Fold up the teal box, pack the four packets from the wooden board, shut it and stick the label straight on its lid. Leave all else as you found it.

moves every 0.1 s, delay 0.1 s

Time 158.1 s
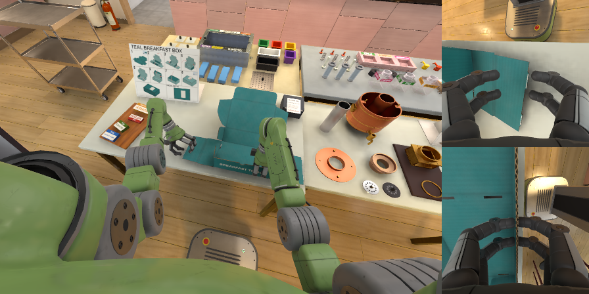C558 R542677329496597478479478405000t519494629i518507632m482507631r482493630e549613267 L457687358542583463412548506047t518531631i518468630m482468631r482531630e444615308

R502487504492500503500 L500499498
R501492502495500502500
hold
hold
R501500498500500501500
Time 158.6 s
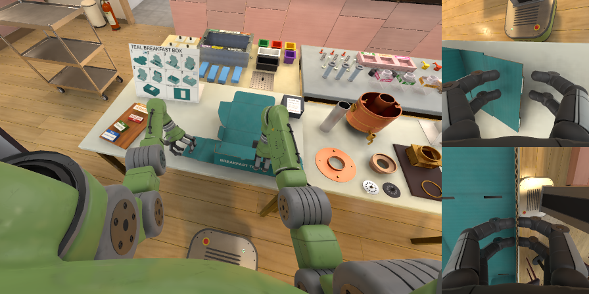C558 R542672331493595469480468407000t519494629i518507632m482507631r482493630e549608273 L457687358542583463412547507047t518531631i518468630m482468631r482531630e444615307

hold
hold
L501498499
hold
R500499499i499474481m500472473
L500499498
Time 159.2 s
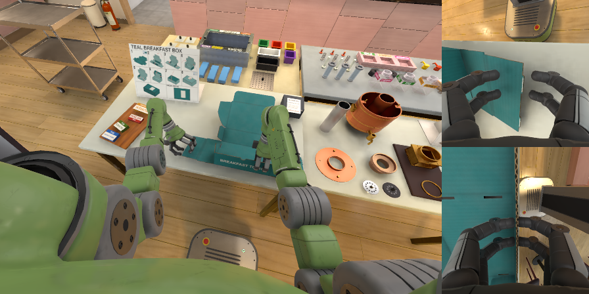C558 R542672331493595469480468407000t519494629i518507632m482507631r482493630e549609273 L457686358542583463412547507047t518531631i518468630m482468631r482531630e444615307

hold
L504500497
L511500495501499499500
L517500494502499499500
L520500493
L519491497501500501500
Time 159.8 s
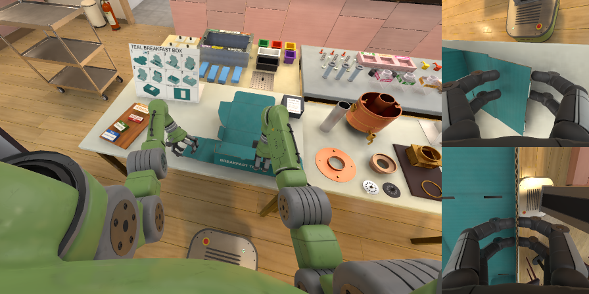C558 R542672331493595469480468407000t519494629i518507632m482507631r482493630e549608273 L462687357543583465412548507047t518531631i518468630m482468631r482531630e447617303

L513477503500501502500
L511467506500501503500e507486504
L513462507501501504500
R500502498501500500500 L517463504503502505500
R500506495504500499500 L520466499505502506500
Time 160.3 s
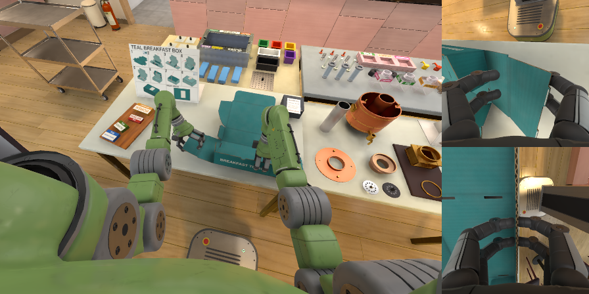C558 R542673331493595469480468407000t519494629i518507632m482507631r482493630e549609273 L469673359537586466410542509047t518532631i518468630m482468631r482532630e451610303

R499513492508499498500 L521476492509502505500r500499500
R498520488513499497500 L519489484514501503500
R498523487516500496500 L517497479516501501500
R498522488515500496500 L519498478515501501500
R498516492511500497500 L525495482511501503500
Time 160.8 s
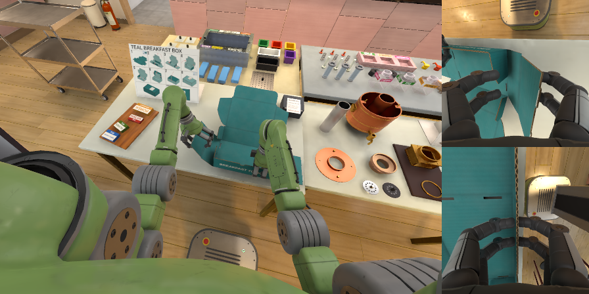C558 R541681328497599487479487403000t519494629i518507633m482507631r482493630e548619258 L478665354531594484408533519048t518532631i518468630m482468631r482532631e455614287

R499508497 L534491488506500506500r500499500
L540491491502500507500
L542494491501500505500t500499499r500498500
L541501490500500503500
L538510490
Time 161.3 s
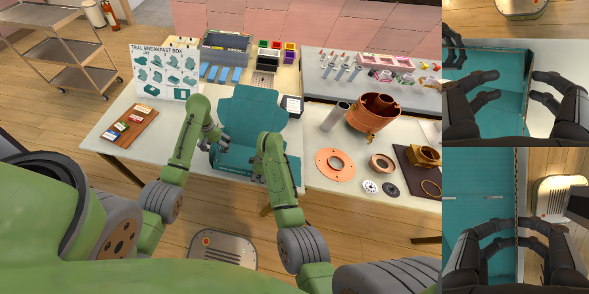C558 R541684327500600497478497402000t519494629i518507632m482507631r482493630e548623252 L497662348521598495405522522047t518532631i518468630m482468631r482532631e461616279

R501502498500499501500 L532517491500500500500t500499500
L524520493
L515515495
L507508497
Lt500501500r500497500
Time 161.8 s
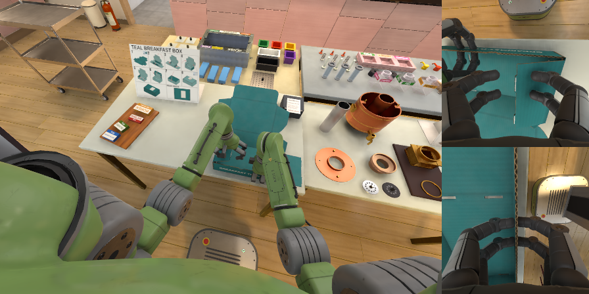C558 R541684327500600497479497402000t519494629i518507632m482507631r482493630e548623252 L512669344520598495405520522046t518531630i518468630m482468631r482532631e465618279

R500501499
hold
L496495500t500493500i500505500m500506500r500494500
L490486501t500489500i500511500m500511500r500489500
L481481503t500488500i500512500m500512500r500488500
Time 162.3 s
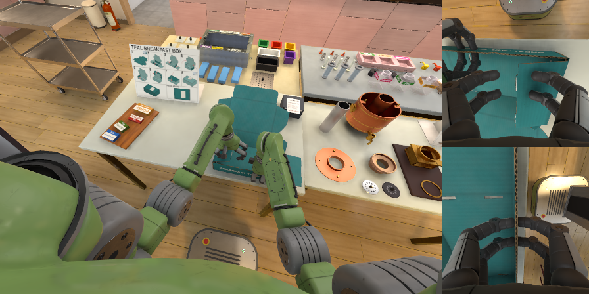C558 R541684327500600497479497402000t519494629i518507632m482507631r482493630e548623252 L511668344520598495405520522041t518528630i518471630m482471631r482528630e465618278

L470481506t500499499i500505498m500505498r500495498
L463485508t500492496i500514493m500515492r500486493
L459492507t500496497i500508495m500509495r500492495
L455497503500500502500t500497499i500503499m500503499r500496499
L453499497501501504500t500500502i500499503m500498503r500501503e489503491
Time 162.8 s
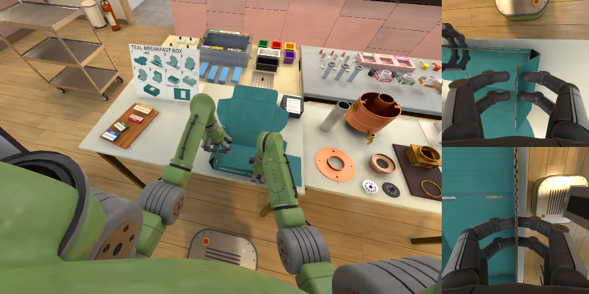C558 R541684327500600497479497402000t519494629i518507632m482507631r482493630e548623252 L492661348520598495405521522014t518516627i518487625m482488625r482513625e459615277

L470500495t500498501i500500502m500500502r500500502e493504493
Lt500501503i500497504m500496504r500504504e498501498
L500499500t500502502
Ri499474481m499472472r499527476
R500500499500500500500 L500500499500500500500
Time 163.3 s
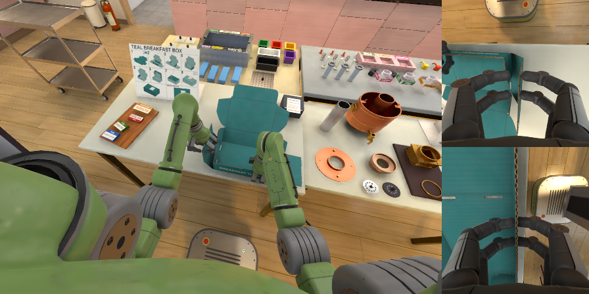C558 R541684327500600497479497402000t519494629i518507632m482507631r482493630e548623252 L482660347518598496404518523018t518517630i518483630m482484630r482517630e457615276

hold
hold
hold
hold
R501501499500500502500 L497499498
R502501499 L493498495501502501500
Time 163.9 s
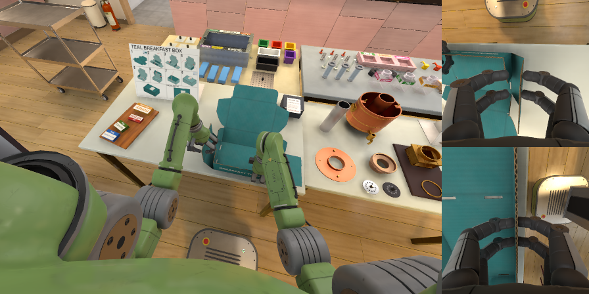C558 R541684327501600497479497402000t519494629i518507632m482507631r482493630e548623252 L482660347518598496404518523020t518518631i518482631m482482631r482518631e457615275

L491493478502508503500e497504481
R501502499499500501500 L492488460503513505500e495505467
L496488460503516505500e495503466
Re500500501 L501492470502519504500e497502478
L511500483502525503500
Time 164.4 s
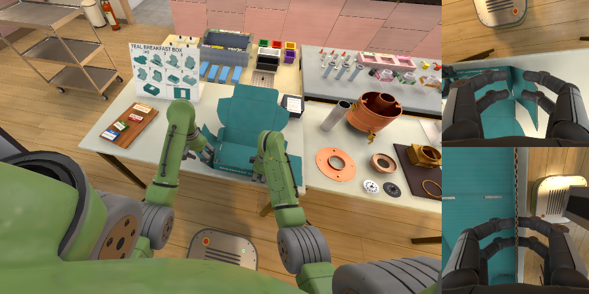C558 R541683327500600496479496402000t519494629i518507632m482507631r482493630e549622252 L478655334511599498409511540020t518518631i518482631m482482631r482518631e456616263

L518507494502530503500
L522509498502533504500
Ri499475481m499472471r499526476 L522510499502535504500e505502505
L522510500502535503500e505499505
L522511501502534502500e506501506
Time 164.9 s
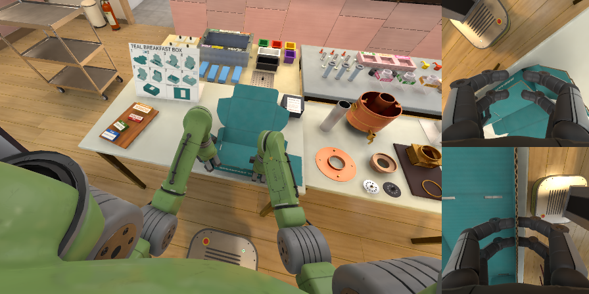C558 R541684327500600496479496402000t519494629i518507632m482507631r482493630e549622252 L487659330503600498445503583020t518518631i518482631m482482631r482518631e457619263

Ri499475482m499472472r499526477 L521515505502535501500
L520518509501535500500
L518520511501532500500
L516520511501528500500
L511520506501518499500
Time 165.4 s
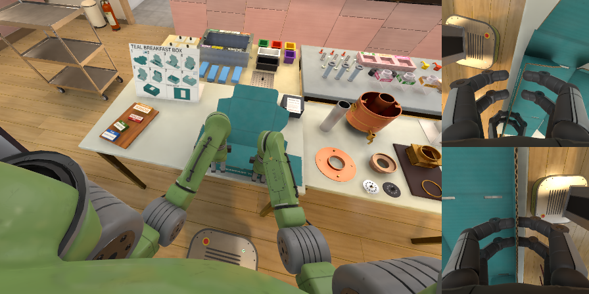C558 R541684327500600496479497402000t519494629i518507632m482507631r482493630e548622252 L498669334500600499512501599020t518518631i518482631m482482631r482518631e462626270

L506519501501507499500
L503511499
L501503499
L500499499500500500500
hold
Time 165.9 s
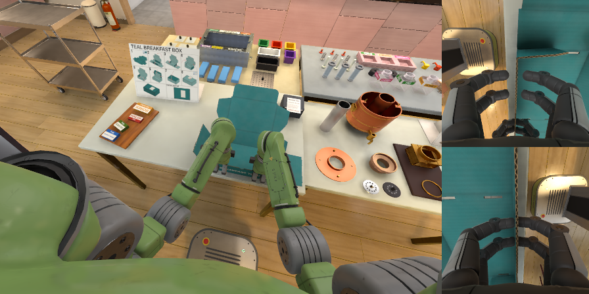C558 R541684327500600497479497402000t519494629i518507632m482507631r482493630e548622252 L501676335500600500523500597020t518518631i518482631m482482631r482518631e463629270

L500499500
Rt500512491i499480487m499477479r499521483 L500501500t500496500i500503500m500503500r500497500
Rt500504497i500492496m500491494r500508495 L500507500501500500500t500493500i500505500m500505500r500495500
R500500499t500499500i500500501m500500501r500500501 L500513500i500505500m500505500r500495500
R500500499500500501500t500499500i500501500m500501500r500499500 L501515499501500500500t500496500i500505500m500505500r500495500
R501499499t500498500i500502500m500502500r500498500 L501514499t500497500i500505500m500505500r500495500
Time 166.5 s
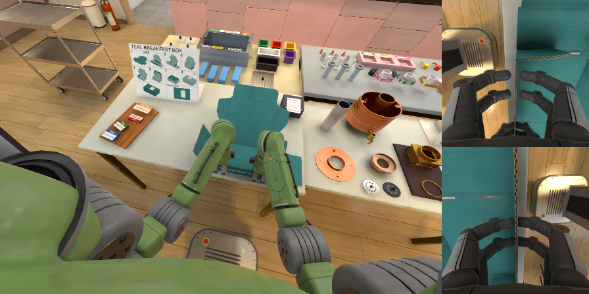C558 R541684327500600496479496402000t519493629i518508633m482507631r482493631e548622252 L501679336500600500523500597010t518512631i518486631m482486631r482514631e462630270

Rt500497500i500502499m500502499r500498499 L500509500501500499500t500497500i500505500m500505500r500495500
R500498499t500493501i500507499m500506499r500494499 Lt500497500i500505500m500505500r500494500
Rt500488502i500512498m500511499r500489500 Lt500496500i500500499m500505500r500494500
R500496499t500484501i500515499m500515500r500485500 Lt500498499m500500499r500499499
R501487499501500500500t500483503i500517499m500517500r500482500 Lt500494495i500512492m500512492r500488492
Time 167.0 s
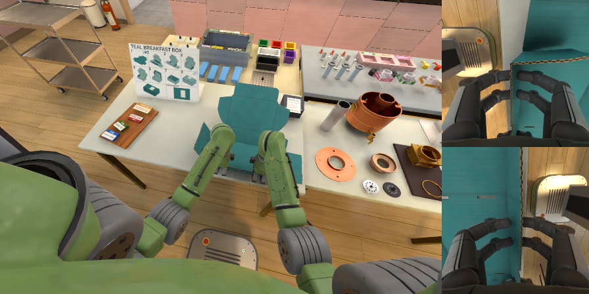C558 R541683326499600496479496402014t519485630i518515632m482514630r482486630e548622252 L501683336501600501523498597001t518508631i518491631m482491632r482508632e462632269

R503478498502502500500t500489500r500487500 Lt500488490i500523484m500522483r500479483
R509474497502508499500 Lt500483486i500529477m500529475r500473476
R517476496500514499500 L500500498i500527479m500527478r500473477
R525486495498523499500 L500501499499500501500i500526480m500526479
R532496495497530499500 L500503500498500501500
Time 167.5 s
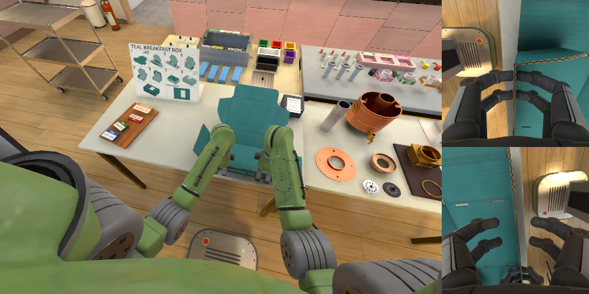C558 R546673326499600499468499405047t519469631i518531631m482531630r482469630e549619250 L501683336501600502523498597000t518507630i518493629m482493630r482508631e462632269

R535501495496533499500
R536501495496533498500
R535501494496533498500
R534502492496533498500
R530505484495533498500
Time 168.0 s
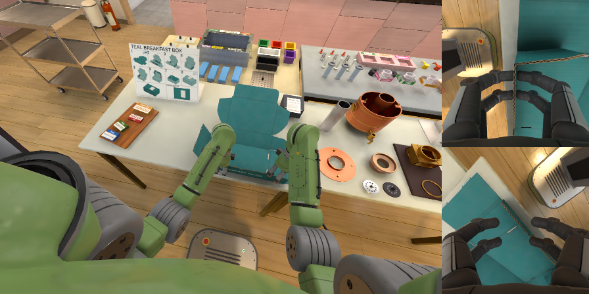C558 R564672323498600493419494442047t519469630i518532631m482531630r482469630e553619252 L501683336500600500523500597000t518507630i518493629m482493630r482508631e462632270

R525508475495533497500
R522511467494532496500
R519515464494531496500
R513522471497526497500
R507529481499519497500e496513485
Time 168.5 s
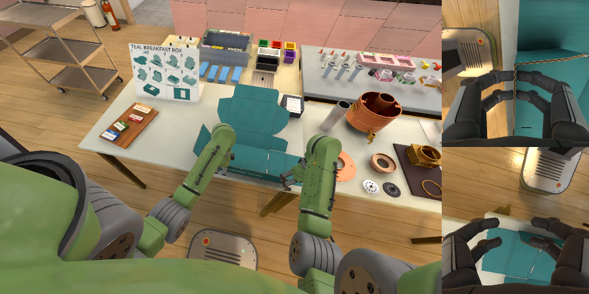C558 R578677309496599485400496501047t519469630i518532631m482531630r482469630e554623246 L501683336500600500523500597000t518507630i518493629m482493630r482508631e462632270

R503529491501512497500
R500525497503507498500
R499514499
R499504500501501499500
hold
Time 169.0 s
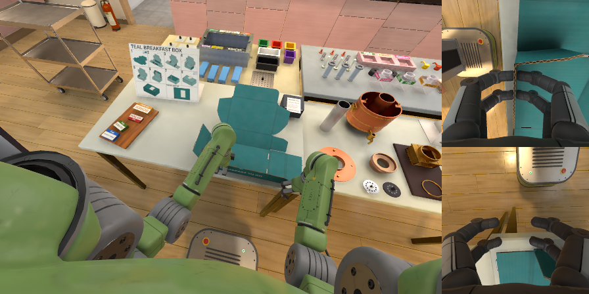C558 R580691304496599487403499523047t519469630i518532631m482531630r482469630e553629241 L501683336500600500523500597000t518507630i518493629m482493630r482508631e462631270

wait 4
Li500525481r500473476
hold
hold
R501502508503500499500
R503505518506501499500
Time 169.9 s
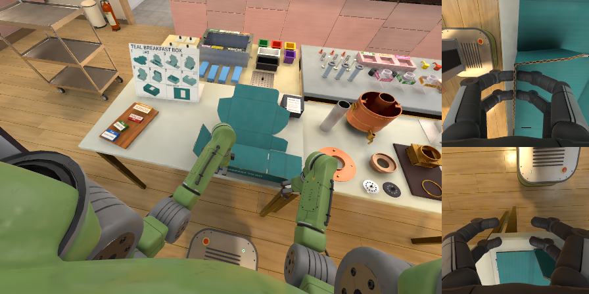C558 R580691306498599489403500523047t519469630i518532631m482531630r482469630e553630241 L501683336500600500523500597000t518507630i518493630m482493630r482508631e462631270

R502504528509501498500
R500501534509500498500
R493499536506500499500
R485499535
R477499531
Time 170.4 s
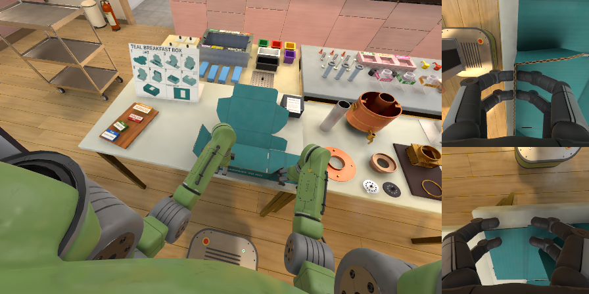C558 R579692322500600500403500524047t519469630i518532631m482531630r482469630e554632248 L501683336500600500523500597000t518507630i518493630m482493630r482508631e462631270

R471499526m500501500
R467499521
R465499516501500500500
R469499509
R476499503
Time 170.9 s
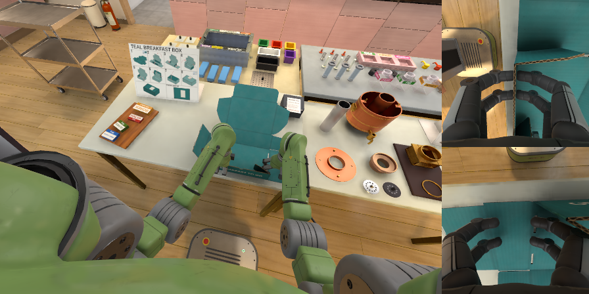C558 R563692334500600500403500524046t519469630i518531631m482532630r482469630e553631257 L501683336500600500523500597000t518507630i518493630m482493630r482508631e462631270

R487499500
R496500499
hold
hold
R512498502
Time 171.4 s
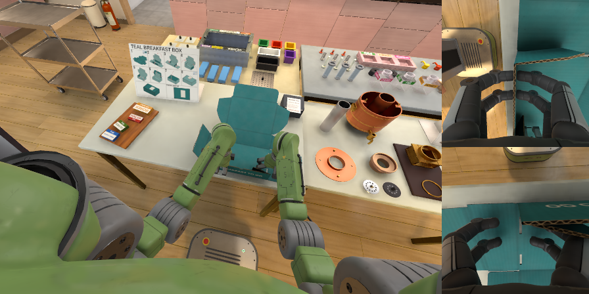C558 R558692335500600501403500524047t519469630i518532631m482532630r482469630e552632257 L501683336500600500523500597000t518507630i518493630m482493630r482508631e462631270

R525496505
R538495505
R548494504i500500499
R552494501 Lt500483486i500525483r500472475
R552494501502500499500i500499500
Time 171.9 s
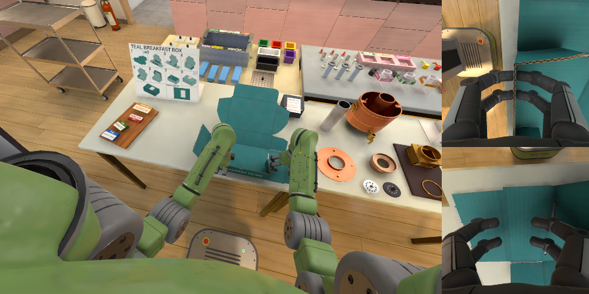C558 R577690337499600501403499524047t519469630i518531630m482532630r482469630e556630261 L501683336500600501523500597000t518507630i518493630m482493630r482508631e462631270

R548495511505500498500
R544497524507500497500
R540498534509500496500
R535498538509500495500
R527498543509501492500i500501500
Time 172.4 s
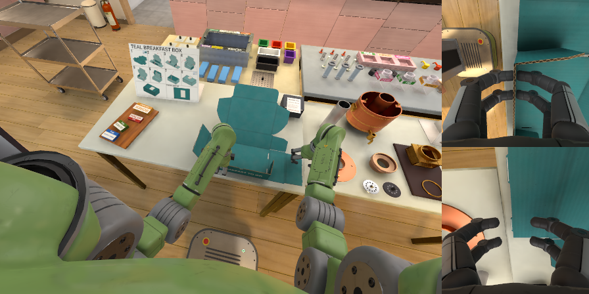C558 R604689351504599513403501524046t519469630i518531631m482532630r482469630e568626273 L501683336500600501523500597000t518507630i518493630m482493630r482508631e462631270

R518498548508502487500
R510498552506503484500
R504498552505504482500
R496499543504503485500
R488500532504502489500e490483525
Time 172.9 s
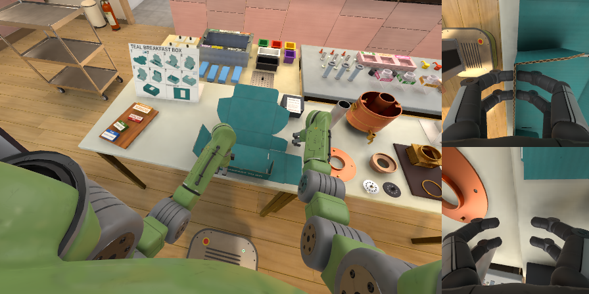C558 R610689377530593520407523529047t519469630i518531630m482532630r482469630e568618291 L501683336500600501523500597000t518507630i518493630m482493630r482508631e462631270

R480501519503501494500e488490515
R474502508
R477501499499499502500
R483497493498499505500
R488495486497498509500
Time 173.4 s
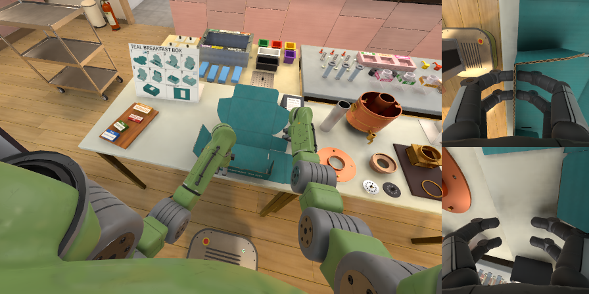C558 R601689381533592521408526530047t519469630i518532630m482532630r482469630e564616294 L501683336500600500523500597000t518507630i518493630m482493630r482508631e462632270

R491495479497497511500
R490499473499497512500
R486502469501497512500
R479504468502497510500
R471504469502497508500
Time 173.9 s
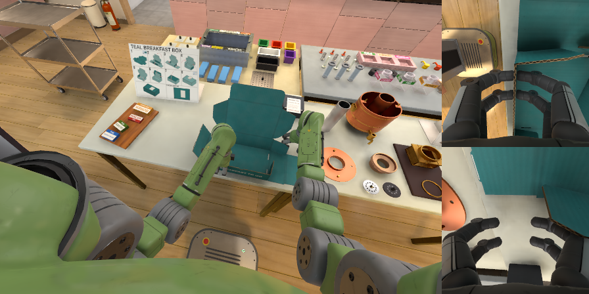C558 R592689367510597522403505525047t519469630i518531630m482532630r482469630e563624279 L501683336500600500523500597000t518507630i518493630m482493630r482507631e462632270

R464502478501498505500
R458499488
R456501498
R457504505m500501500
R464507509
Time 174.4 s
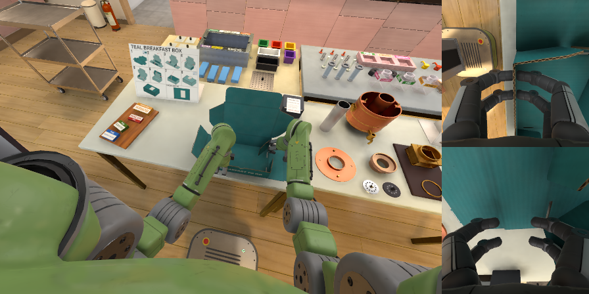C558 R571690362506597523403500523047t519469630i518531630m482530630r482469630e556629272 L501683336500600501522500598000t518507630i518493630m482494630r482508631e462632270

R473506511 Lt500484485m500525480r500471473
R486504507
R496501502m500502501
R500500500500500501500
hold
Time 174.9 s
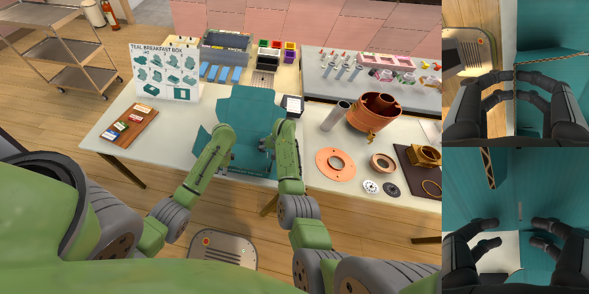C558 R564692365505597522403500523047t519469630i518532630m482531630r482469630e554629274 L501683336500600500522500598000t519507630i518493630m482494630r482508631e462631270

Rm500502501
hold
hold
R509498494499500500500
R519495488497499500500
R530493483496498501500
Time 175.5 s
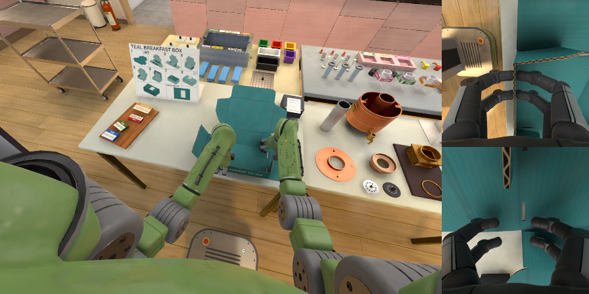C558 R567691363505598521403500523047t519469630i518532630m482532631r482469630e554629274 L501683336500600500522500598000t519507630i518493630m482493630r482508631e463632270

R537490479494498501500
R536481480490499502500m500500499
R530471484487499502500m500499499
R515460490489499502500
R499454495492500501500
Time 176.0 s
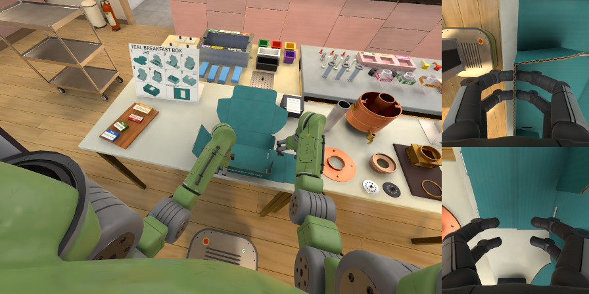C558 R583681354501600506402500520047t519469630i518532630m482532630r482469630e561624275 L501683336500600500523500597000t519507630i518493630m482493630r482508631e462632270

R485456502493500501500
R476463509491500501500
R469477517488500502500
R465488522485500503500
R470494519486500503500
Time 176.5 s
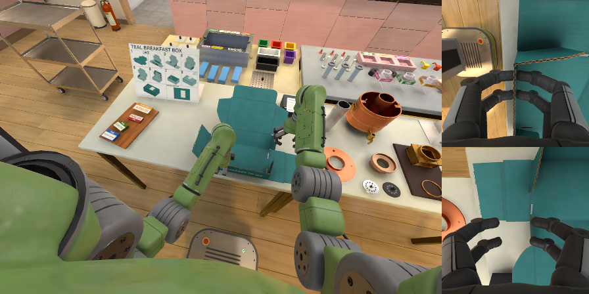C558 R572663358498599488402500520047t519469630i518532630m482532630r482469630e560610287 L501683336500600501523499597000t519507630i518493630m482493630r482508631e462632270

R477495514490500502500
R487497506495500501500
R496498501
hold
hold
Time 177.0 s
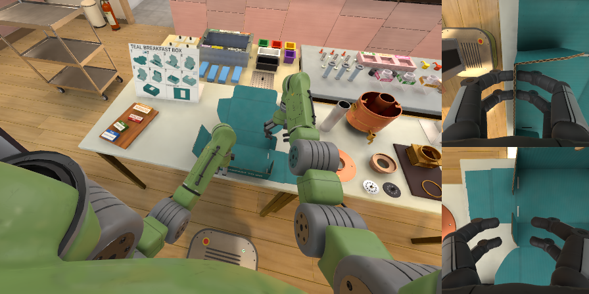C558 R564662362495597475402500520047t519469630i518532630m482532630r482469630e558599301 L501683336500600500523500597000t519507630i518493630m482493630r482508631e462632269

R500500499
R501506496500501500500
R502514494500503500500
R502518495
R501518497
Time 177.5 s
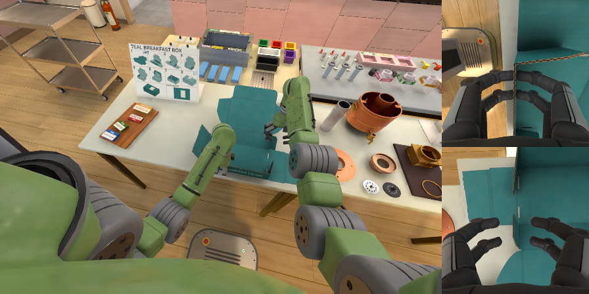C558 R565666361494597475403500523047t519469630i518532630m482532630r482469630e558601300 L501683336500600501523500597000t519507630i518493630m482493630r482508631e462632270

R500516498
R499514499
R499508499
R500502499
hold
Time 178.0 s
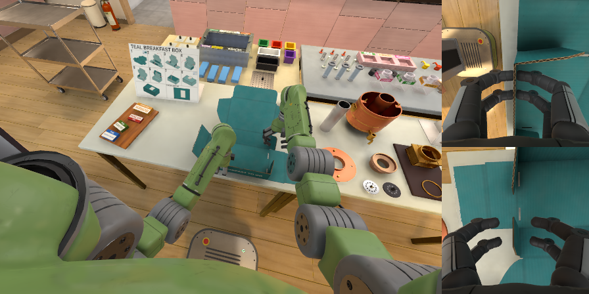C558 R565673361494597475403500523047t519469630i518532630m482532630r482469630e558606300 L501683336500600501523500597000t519507630i518493630m482493630r482508631e462632269

Lt500483485i500524484r500472472
Rm500493504r500507504
hold
Rm500493504r500507504
Rm500492503r500508503
Rm500491501r500509501
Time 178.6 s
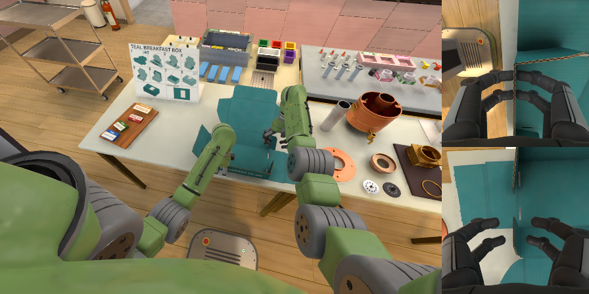C558 R565673361494597475403500523047t519469630i518532630m482525635r482475635e558606300 L501683336500600501523500597000t519507630i518493630m482493630r482508631e462632270

Rm500490500r500510500
Rm500489498r500511498
Rm500489498r500511498
Rm500489497r500511497
Rm500489497r500511497
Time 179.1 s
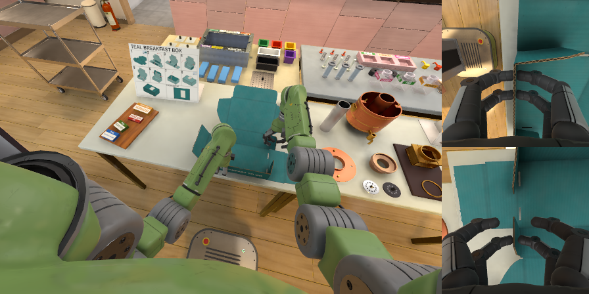C558 R565673361494597475403500523047t519469630i518532630m482510634r482490634e558606300 L501683336500600501523500597000t519507630i518493630m482493630r482508631e462632270

Rm500489497r500511496
Rm500489496r500511495
Rm500489495r500511495
Rm500489495
hold
R499501498
R498502493502500500500
R497503488504500499500e497512481 Le500501501
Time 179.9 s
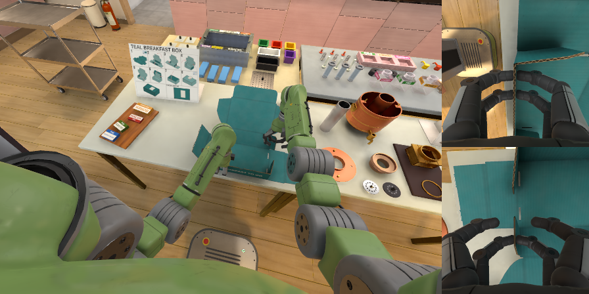C558 R565673361494597475403500522047t519469630i518532630m482507635r482493635e558606300 L501683336500600501523500597000t519507630i518493630m482493630r482508631e462632270

R497504485505500499500
R496505484505500499500
R496507484506500498500
R496508485507500498500
R496509486508500498500
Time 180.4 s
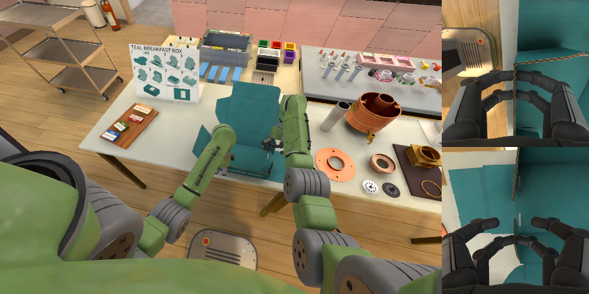C558 R563676355497599486403500522047t519469630i518532630m482507635r482493635e556615287 L501684336500600501523500597000t519507630i518493630m482493630r482508631e462632270

R496510487509501498500
R497511487509500498500
R497512488509500498500
R497513489509500498500
R497513490509500498500
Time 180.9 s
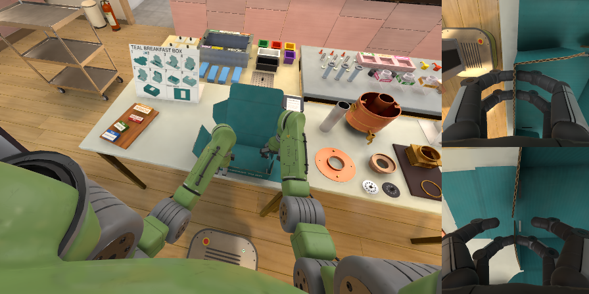C558 R562681348501600505403500522047t519469630i518532630m482507635r482493635e553629267 L501684336500600501523499597000t519507630i518493630m482493630r482508631e462632270

R497513491508500498500
R497512492507500498500
R498508495505501499500
hold
hold
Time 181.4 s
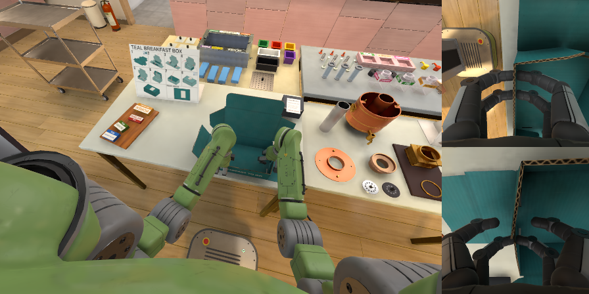C558 R561686345504598518403500523047t519469630i518532630m482507635r482493635e552634258 L501684336500600501523499597000t519507630i518493630m482493630r482508631e462632270

hold
R500501499t500506507i500493504
Rt500513506
Rt500512507i500493504
Rt500516503i500492503
Rt500517500i500491501
